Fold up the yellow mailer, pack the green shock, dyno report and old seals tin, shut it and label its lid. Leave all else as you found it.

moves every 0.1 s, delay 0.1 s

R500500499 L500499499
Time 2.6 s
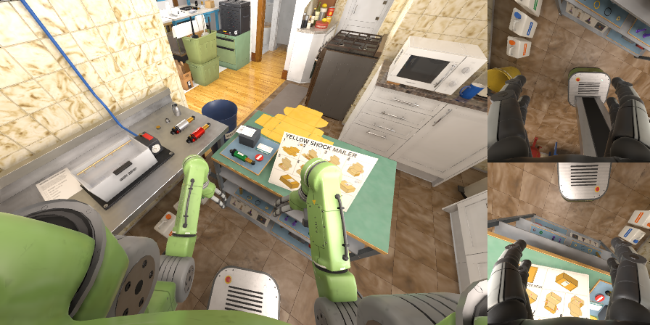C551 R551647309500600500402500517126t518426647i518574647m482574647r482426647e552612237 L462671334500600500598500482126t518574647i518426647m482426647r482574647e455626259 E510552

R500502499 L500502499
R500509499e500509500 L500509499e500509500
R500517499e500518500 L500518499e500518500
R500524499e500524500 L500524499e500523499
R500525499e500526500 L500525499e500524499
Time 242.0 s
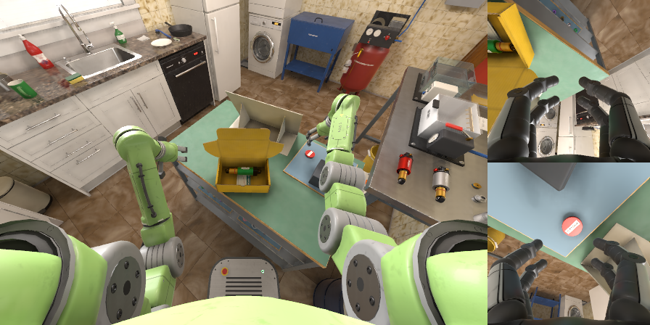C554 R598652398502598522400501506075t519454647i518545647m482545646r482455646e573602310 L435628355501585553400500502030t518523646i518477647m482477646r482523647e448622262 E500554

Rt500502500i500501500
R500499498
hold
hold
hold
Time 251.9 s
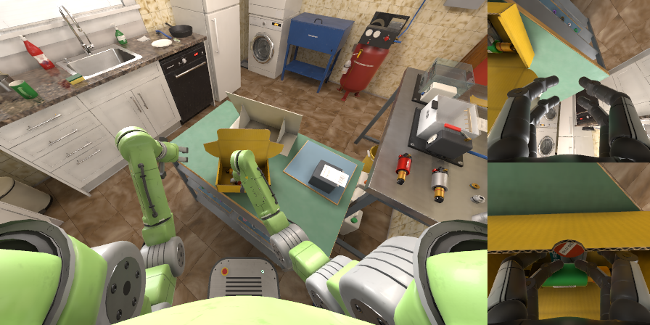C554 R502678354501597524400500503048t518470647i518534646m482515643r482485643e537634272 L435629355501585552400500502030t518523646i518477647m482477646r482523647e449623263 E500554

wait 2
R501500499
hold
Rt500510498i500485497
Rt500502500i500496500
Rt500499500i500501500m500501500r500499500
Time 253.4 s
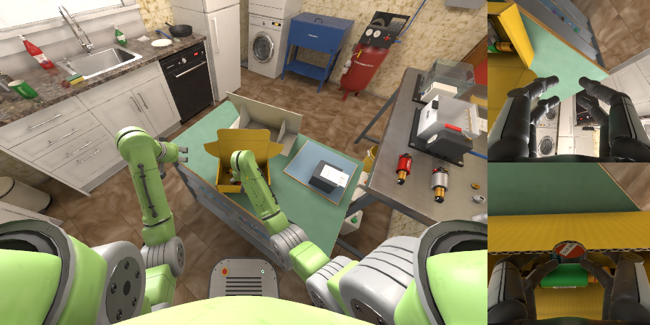C554 R502678353501597524400500503069t518459647i518544647m482529646r482471645e537634272 L435629355501585552400500502030t518523646i518477647m482477646r482523647e449623263 E500554

Ri500496500
Rt500502500i500495500
Rm500501500r500499500
Ri500498500m500501500r500499500
R500497499 L502498500500503501500
R501490499 L505493502498509503500
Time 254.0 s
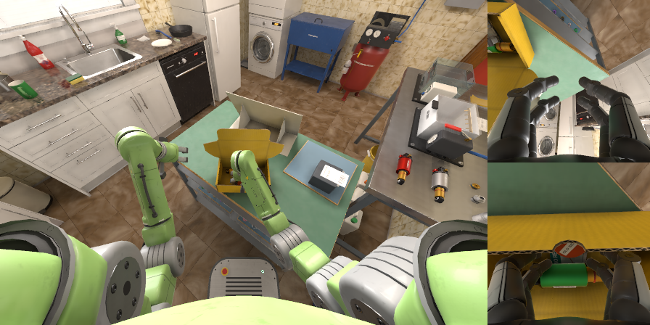C554 R502678354501597525400500503061t518462647i518538647m482537647r482463646e537634272 L435629355501585552400500502030t518523646i518477647m482477646r482523647e449623263 E500554

R501480499 L508487504495515504500
R501469499 L510485505494518505500
R501459499 L511486506495519506500
R502452499 L511486506495519505500
R506451500499497499500t500504500i500496500m500496500r500504500 L510486506495518505500
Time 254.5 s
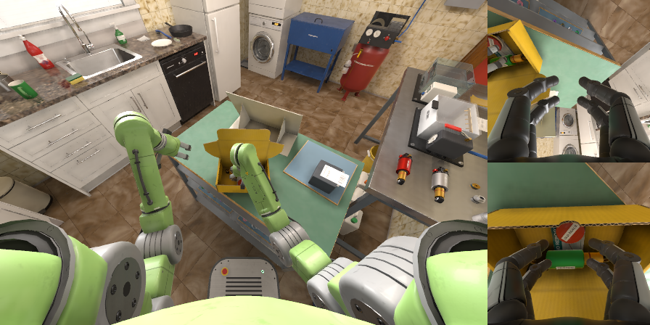C554 R503665353501597525400500503060t518462647i518538647m482538647r482463646e536631273 L439624357507589545404494528030t518523646i518477647m482477646r482523647e447616270 E500554

R515457501498488498500t500510500i500490500m500490500r500509500 L510486505496518505500
R525466502497480497500t500512500i500488500m500488500r500512500 L511487506496519505500
R531472503496476496500m500492500r500508500 L512490507496519505500
R535475504496474495500t500509498i500487497m500487497r500513497 L513494508496519504500
R535476504496473496500t500503500i500497500m500497500r500502500 L514497509497519504500
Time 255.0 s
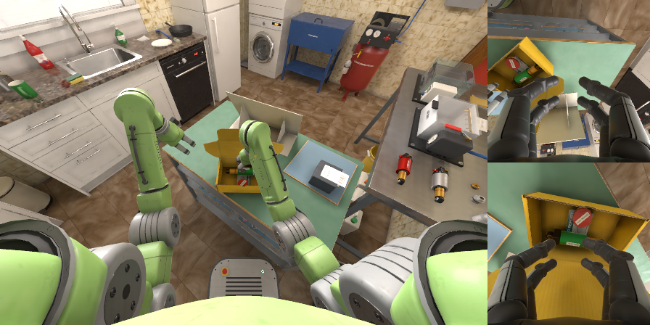C554 R512645354498598521402503478038t518474647i518527647m482527647r482473646e538620278 L445618361512593534420489559030t518523646i518477647m482477646r482523647e447606279 E500554

R535476503497473497500t500504499i500495499m500495499r500504499 L514498510498519504500
R535476503498473498500t500512497i500484495m500484495r500515496 L514499510498519503500
R535476503498473498500t500499501i500501501m500501501r500499501e508486503 L514499510498519503500e503485515
R535476503499473499500 L514499510498519503500
R534476504499472500500t500493502i500509503r500492503 L513499510498519503500
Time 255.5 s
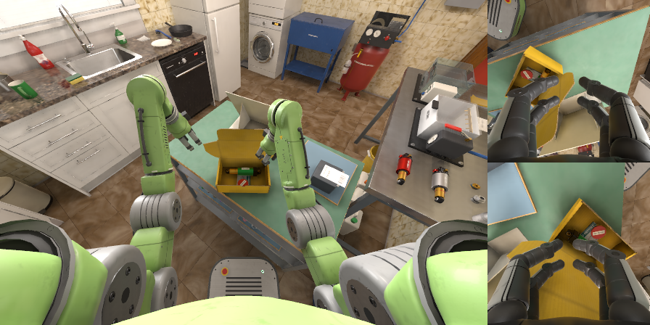C554 R530633356494599515425506434014t518484645i518514644m482514644r482485644e545609280 L452618366516596523446489584030t518523646i518477647m482477646r482523647e448600287 E500554

R533477504499472499500 L513500510498519503500
R528477509500473499500 L514499510498519503500
R516481518502473501500 L514500510499519503500
R504486528503473501500 L513500510499520502500
R497489535503473501500 L513500510499520502500
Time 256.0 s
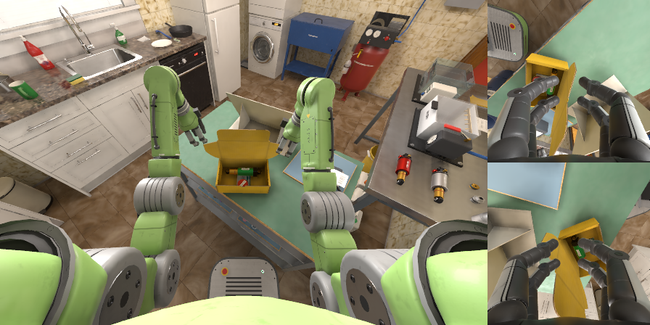C554 R544622361488599510466505406030t518477647i518523647m482523647r482477647e551594286 L459618372517598513480490597030t518523646i518477647m482477646r482523647e450594296 E500554

R493491533503476501500 L511499509499517502500
R495494519502486501500 L506499504500509501500
L502498499
Re500496498 Le500482494
R499499497 L500498496500500500500
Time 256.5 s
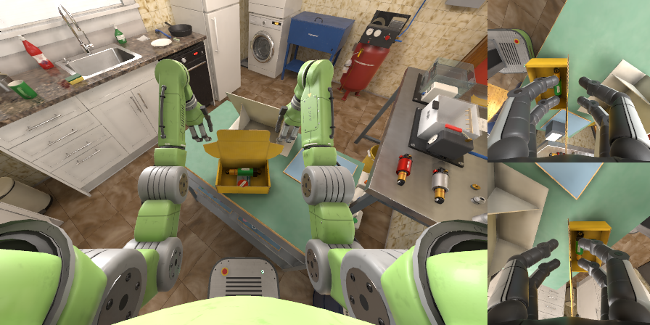C554 R543619373483598507497507400030t518477647i518523647m482523647r482477647e552587296 L463619374517598507503492600030t518523646i518477647m482477646r482523647e452591300 E500554

R499500499501500500500 L500499498
hold
R500500500
hold
R500503498 L500503498
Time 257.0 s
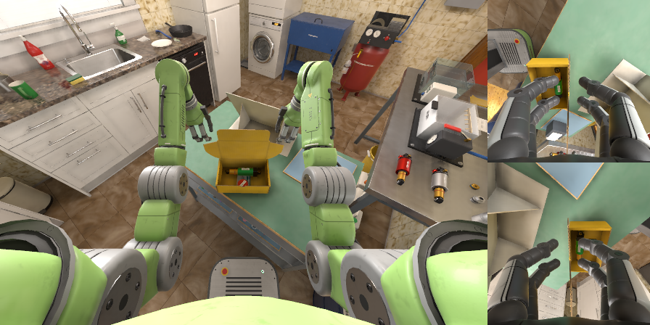C554 R542619373483598508497508400030t518477647i518523647m482523647r482477647e552587296 L464618375517598507503492600030t518523646i518477647m482477646r482523647e452590301 E500554

R500515499e500508499 L500515498e500510498
R500527500e500505500 L500527500e500517497
R500533501e500503498 L500532501501500500500e500519497
R500533501501500500500e500503497 L500533501e500519496
R500533501 L500533501
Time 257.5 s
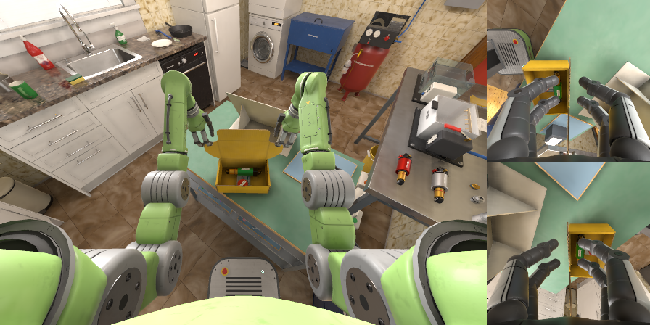C554 R542628374483598508498507400030t518477647i518523647m482523647r482477647e552589295 L464628375517598507503492600030t518523646i518477647m482477646r482523647e452596299 E500554

R500528500 L499529500
R500516499 L500516499
L500504499
Re499523505
Rt500504500i500496500m500496500r500504500 Lt500497500i500504500m500503500r500496500
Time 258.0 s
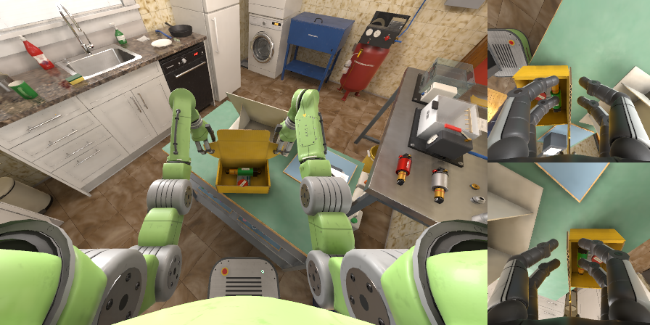C554 R542640375483598508498508400030t518477647i518523647m482523647r482477647e552593293 L464640376517598508503492600030t518523646i518477647m482477646r482523647e452603298 E500554

Rt500505500i500495500m500495500r500505500 Lt500496500i500505500m500504500r500495500
Rt500505500i500495500m500495500r500505500 Lt500496500i500505500m500504500r500495500
Rt500505500i500494500m500495500r500505500 Lt500496500i500505500m500504500r500495500
Rt500505500i500495500m500495500r500505500 Lt500496500i500505500m500504500r500495500
Rt500505500i500494500m500495500r500505500 Lt500496500i500505500m500504500r500495500
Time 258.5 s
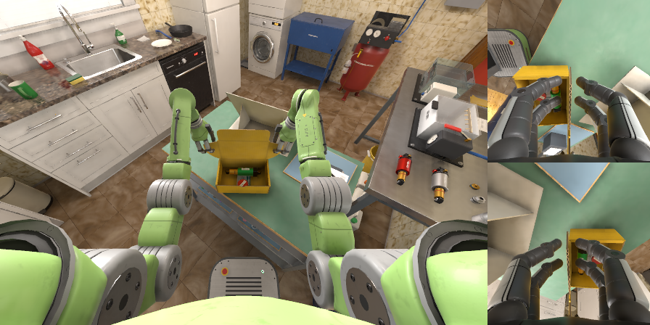C554 R542640375483598509498508400018t518483647i518517647m482517647r482483647e552593293 L463639376517598508503492600020t518518646i518482647m482482646r482517647e452603298 E500554

Rt500505500i500494500m500495500r500505500 Lt500496500i500505500m500504500r500495500
Rt500505500i500494500m500494500r500505500 Lt500496500i500505500m500504500r500494500
Rt500505500i500494500m500494500r500505500 Lt500496500i500505500m500504500r500494500
Rt500505500i500494500m500494500r500506500 Lt500496501i500505500m500504501r500494500
Rt500503500i500499500m500497500r500506500 Lt500496500i500505500m500504500r500499499
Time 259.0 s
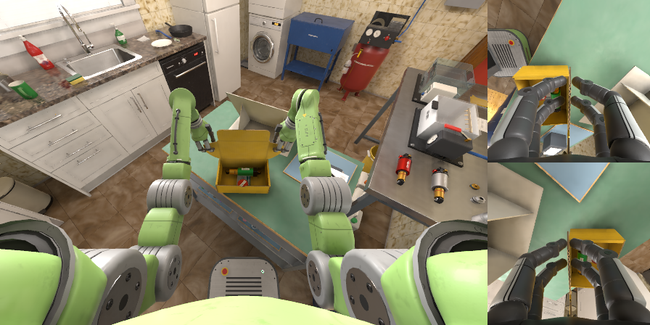C554 R542640375483598509498508400002t518491647i518509647m482509647r482490647e552593293 L463639376517598508503491600006t518511646i518490647m482487646r482510647e452603298 E500554

Rt500505497i500492496m500493496r500506497 Lt500495500i500505500m500505500r500500499
Rt500510494i500483491m500484491r500513492 Lt500497500i500500499m500506500
Rt500515491i500476486m500476486r500521487 Lt500499499i500503498m500501499r500497499
R500499499t500515492m500477488 Lt500493496i500513494m500509495r500488495
Ri500478488m500478489r500520489 Lt500487493i500521490m500517490r500480490
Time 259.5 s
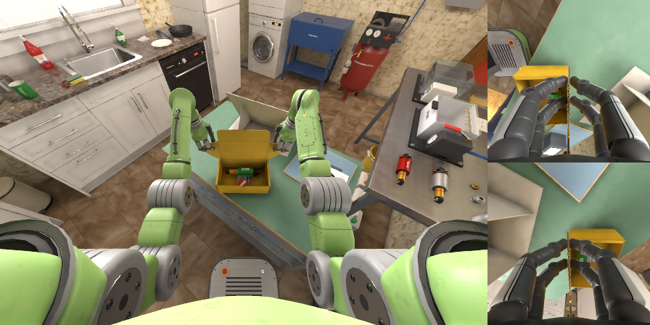C554 R542640375483598509498508400000t518493646i518506646m482507646r482493646e552593293 L463639376517598508503491600001t518508647i518491647m482492647r482509647e452603298 E500554

Lt500484492i500525487m500521489r500477488
Re499523506
Re499523506 Li500523488
Re499523506
Re499523506
Re499523506
Re499523506
Re499523506
Re499523506
Re499523506
Re499523506
Re499523506
Re499523506
Re499523506
Re499523506
R500498498
Re499521505 L500498498
R500498498
hold
Re499523506
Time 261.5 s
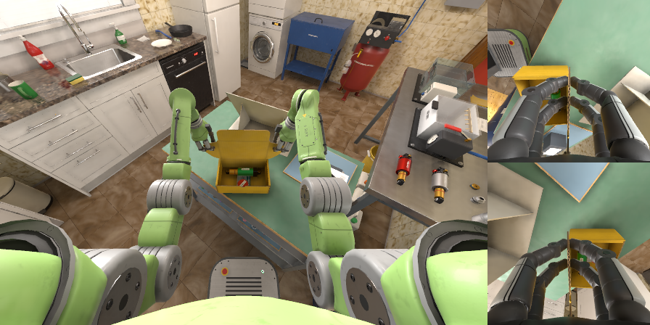C554 R542640374483598509498508400000t518493646i518506646m482507646r482493646e552593293 L463639376517598508503492600000t518507646i518494646m482494646r482507646e452603298 E500554

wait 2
R499499495501509501500 L500499494501491498500
R499499491502519503500 L500500490501482497500
R498500487502522504500 L501500488501478496500
R498499487501522505500 L502500488502478495500
R497500489501522505500 L503501488502478495500
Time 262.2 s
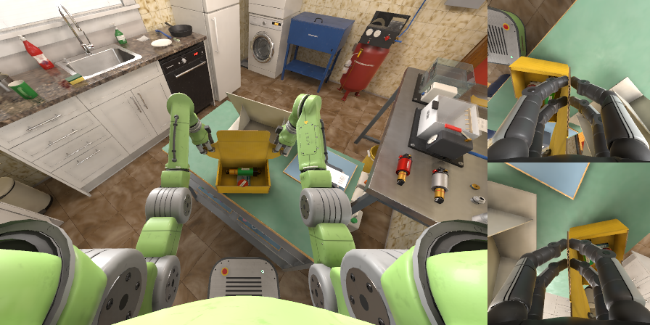C554 R542640371482597515473510404000t518493646i518506646m482507646r482494646e552598287 L464640373519597514478490597000t518507646i518494646m482493646r482507646e452605293 E500554

R496501491502523505500 L503501490501478495500
R495501491502523504500m500477487 L504501491501477495500
R495500490502522505500 L505501491502478495500
R495500490502522505500 L506500490502478495500
R494500491502522505500 L507500490502478495500
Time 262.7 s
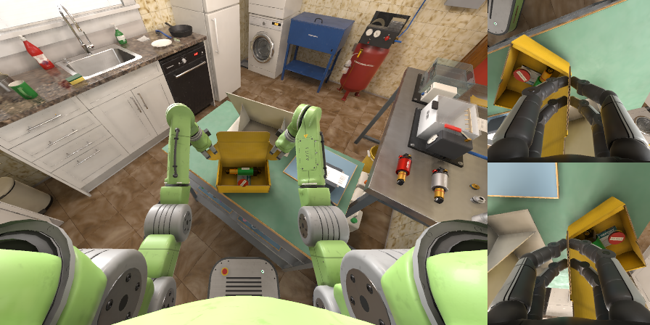C554 R540640367483595526436510424000t518493646i518506646m482507646r482494646e551605278 L465640368518595525441491580000t518507646i518494646m482493646r482506646e453610282 E500554

R493500492503522505500 L507500491503478495500
R492500493503522505500 L507501493503478495500
R492500493503522504500 L508501493503478495500
R492500494503522504500 L508501494503478495500
R491500494503522504500 L509500494504478495500
